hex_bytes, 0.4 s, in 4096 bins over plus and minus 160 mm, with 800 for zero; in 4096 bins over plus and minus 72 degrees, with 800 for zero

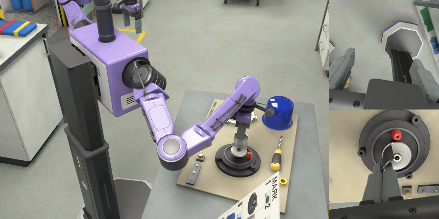R 255 892 989, -1 100 -1, -23 -1 -97, 5. L -177 749 1630, 0 100 0, 59 0 -81, 94. Base. Camera 1864, -2 61 79, 100 3 0

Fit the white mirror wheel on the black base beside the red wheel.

8037FF86C800800800FFF800800800800800800000800800800
